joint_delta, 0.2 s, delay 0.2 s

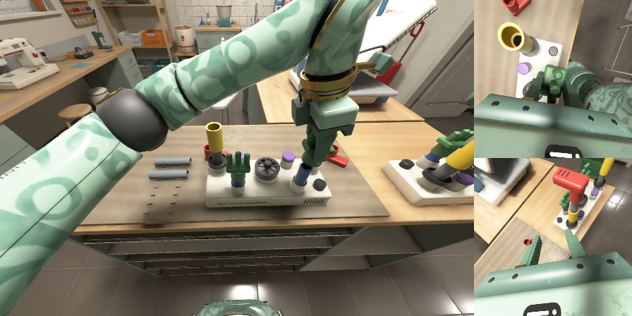R joints 170 75 -119 136 -157 149 -151, 375 -412 316, 50 -50 -71, -71 -71 0, 47. L joints 101 -13 -65 78 -137 124 137, 397 -172 210, 0 -25 -97, -100 2 0, 36. Torso joints 294. Base. Camera 164 -3 430, 69 -2 -72, -3 -100 0

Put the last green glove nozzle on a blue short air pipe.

R501500500500500501499500 L491500498506491494514494 B500500500
